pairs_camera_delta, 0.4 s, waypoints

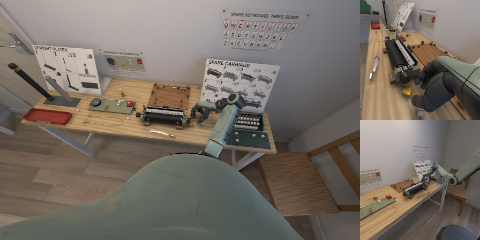R 102 -7 854, -38 71 59, -61 -67 43, 27, tips 20 33 149, 31 79 150, 8 80 150, -13 48 80. Base. Camera 758, 0 -54 -84

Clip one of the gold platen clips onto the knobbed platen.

position x=-24 y=+27 z=+8 rotation rx=-0.1 ry=+2.3 rz=+2.8 grip=-1 thumb thumb_x=+0 thumb_y=+0 thumb_z=+0 middle middle_x=+0 middle_y=+0 middle_z=+0 ring ring_x=+0 ring_y=+0 ring_z=+0 | base forward=+0 left=+0 turn_left=+0.0
